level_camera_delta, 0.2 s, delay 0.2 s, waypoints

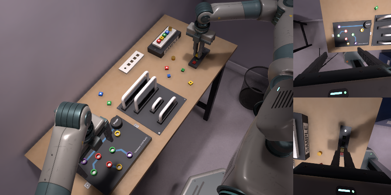R 203 1007 907, 0 100 1, 81 0 -59, 14. L -206 799 300, 0 100 0, 52 0 85, 128. Base. Camera 1065, -5 84 54, 100 6 0

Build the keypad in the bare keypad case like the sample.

R500502495499500500486 L500500500500500500500 B500500500
